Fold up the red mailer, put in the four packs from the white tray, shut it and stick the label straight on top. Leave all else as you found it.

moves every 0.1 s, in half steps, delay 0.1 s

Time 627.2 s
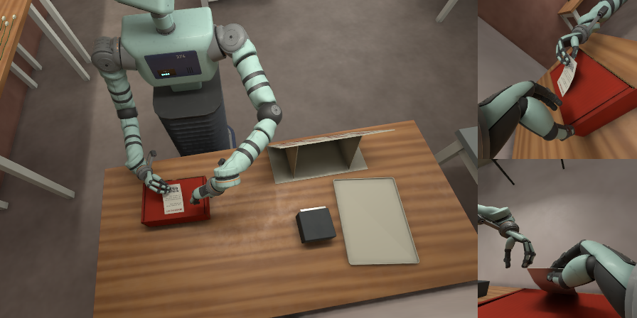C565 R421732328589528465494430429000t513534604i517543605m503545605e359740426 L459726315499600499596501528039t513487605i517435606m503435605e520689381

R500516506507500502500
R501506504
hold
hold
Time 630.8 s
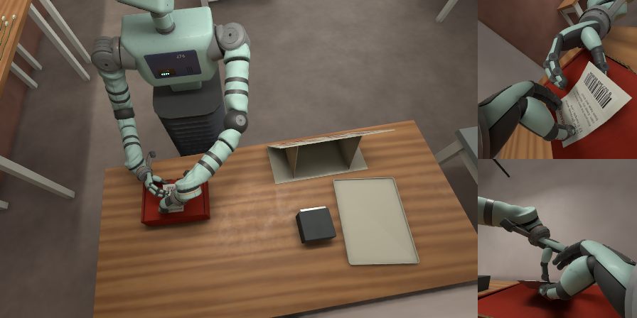C565 R421734326589531466494434425039t513513605i518564605m504564605e356739425 L426741311499600499596501528040t514487604i518435605m503435605e490692376

R494500529
R491496537 Li499499501
R486490542 Lt496499500
R485486545e472496536
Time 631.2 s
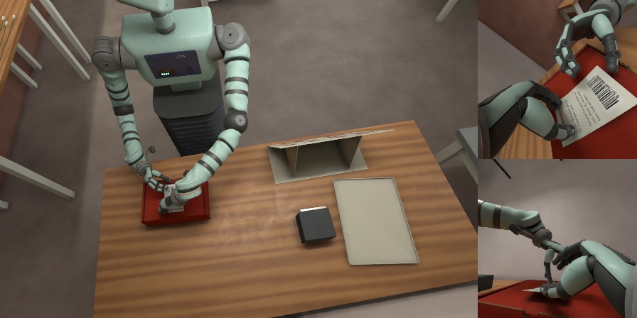C565 R419734333589531466494434425037t513515604i518564605m504564605e354740430 L426741311499600499596501528040t514487604i518434605m503434605e490692376

R493490530e479496521
Lm500499501
hold
hold
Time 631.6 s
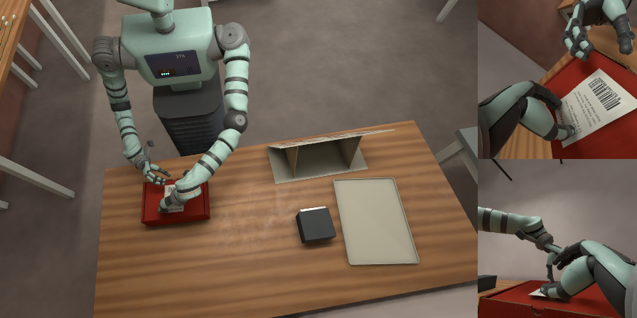C565 R417732338589531466494434425037t513515604i518564605m504564605e350739436 L426741311499600499596501528040t513487605i517435606m503434605e489692376

Li501500500
hold
hold
R502500499
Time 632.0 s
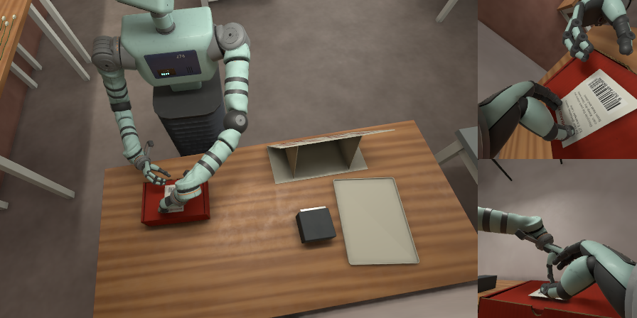C565 R417732338589531466494434425037t513515604i518564605m504564605e350739436 L426741311499600499596501528040t512487605i518435606m503434605e489692376

hold
hold
Lm500499501
hold
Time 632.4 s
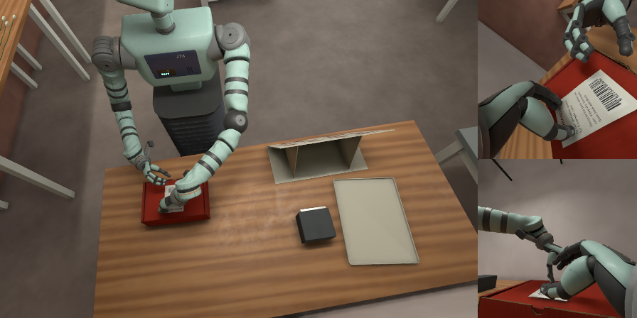C565 R418733338589531466494434425037t513515604i518564605m504564605e350739435 L426741311499600499596501528040t513487605i518435606m503434605e489692376

R492496501t500494500i500506500m500506500 L501496504501498502500
R475494502t500488500i500512500m500512500 L501478510500494500500
R450488501t500484500i500516500m500516500 L498470520500482500500t500499500
R423482501t500482500i500517500m500517500 L497478530500464500500t502501500m500501499
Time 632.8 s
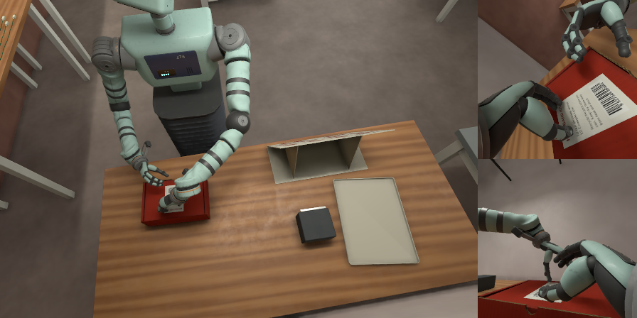C565 R413732338589531466494434425053t513507605i518572605m504572606e349739436 L425738312499600499595501532039t510486604i518435606m503433606e492693376

R406478500t500485499m500515500 L497488537502452499500
R399474498i500507499 L497494539502446499500t502501500
R400472494i500503499 L497498537502446499500
R401468491e449474497 L496498535502446499500
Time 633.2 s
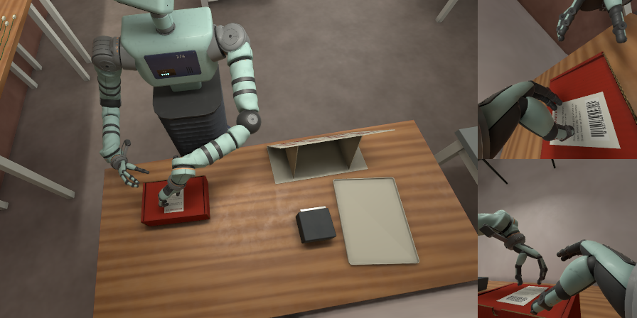C565 R392728337589531466495434425081t513490603i518588605m504589606e339735439 L425737320500600499577500564040t512487605i518435606m503434605e502694377

R412468492e455474495 L497504530502450499500
R427472494e467478494 L498512526501458502500
R446478496 L500518519501472502500
R468484498 L501522510500488500500
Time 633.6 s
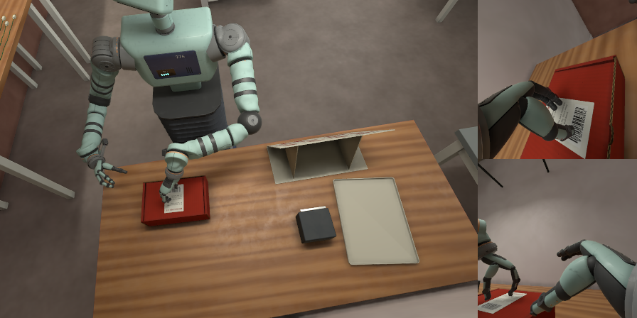C565 R373722336589531466495434425081t513490603i518588605m504590606e329729439 L424739325500600500551500586040t513487605i518435606m503434605e503697379

R485490498 L501516504498498501500
L503508503494500502500
L503506503493500504500
L503504503493500504500i499500500
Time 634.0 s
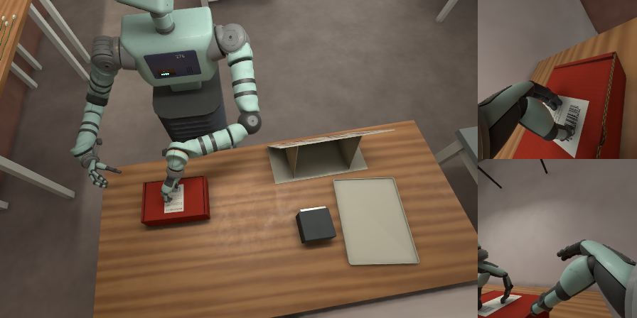C565 R370720335589531466494434425081t513490603i518588605m504590606e327728438 L424741326499600497548504588040t512487604i518435606m503434605e502700380

L503506503493500504500
L503506501
hold
hold
L502492499502500499500
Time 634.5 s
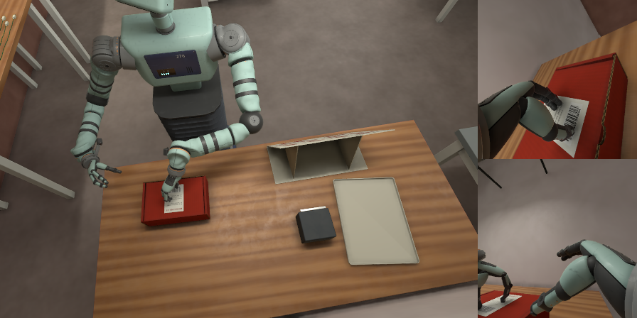C565 R370720335589531466494434425081t513490603i518588605m504590606e327728438 L424741326496600494548507588039t512486604i517435606m503434605e504701381

L504472501503500497500t501504501i500497500m500497500
R501496502 L509448503503502497500t500509500i500492500m500492500
L521434508504506499500t500513500i500487500m500487500
L547438515502510499500t500516500i500484500m500484500
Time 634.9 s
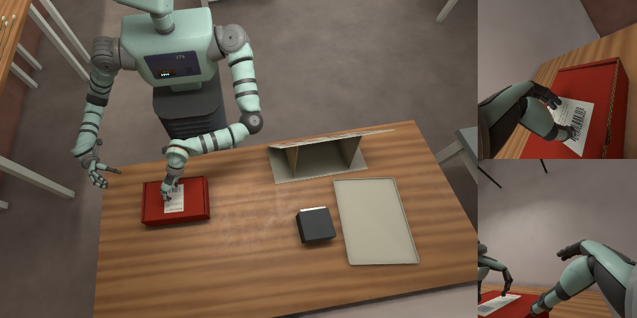C565 R370720335589531466494434425081t513490603i518588605m504590606e327728438 L425736326498600496548504588046t513490605i517431606m503431605e504698380

L571450519502514499500t500516499i500485499m500483500
L584462522502516499500i500490498m500489500
L589470522502518499500
L587474523502518499500
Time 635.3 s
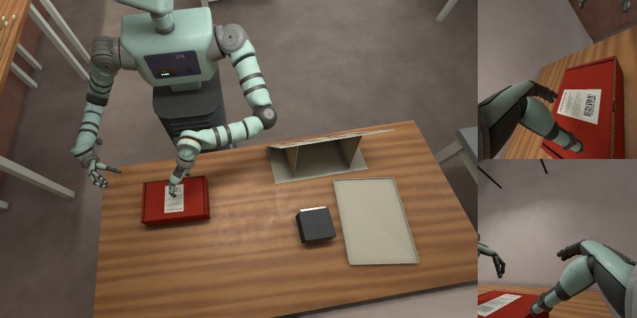C565 R370720335589531466494434425081t513490603i518588605m504590606e327728439 L438725330498600497556503583081t513508604i517412605m503412606e519692381

L580476521502516499500
L567480519502514499500
L553484515502512499500
L537490509502508499500
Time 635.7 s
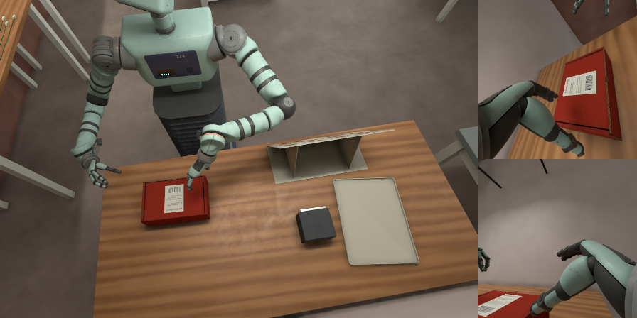C565 R370720335589531466494434425081t513490603i518588605m504590606e327728439 L455720334498600498566502575081t512510603i517413605m503411605e534688389

L521494506
L509496503
L503496503
hold
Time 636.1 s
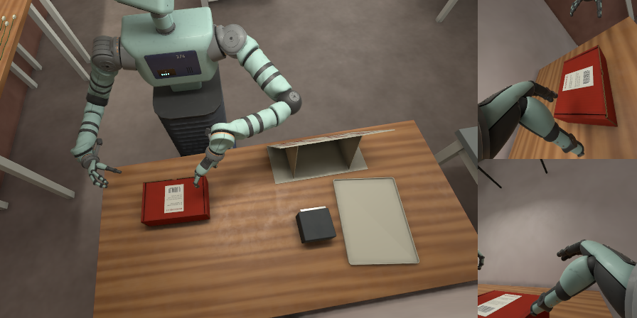C565 R370720335589531466494434425081t513490603i518588605m504590606e327728439 L461719335499600499569502572081t512510603i517413605m503411605e538686392

hold
hold
hold
hold
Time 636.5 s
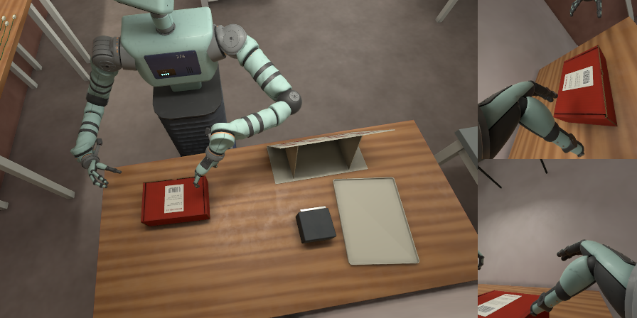C565 R370720335589531466494434425081t513490603i518588605m504590606e327728439 L461719335499600499569502573081t512510603i517413605m503411605e538686392

hold
hold
hold
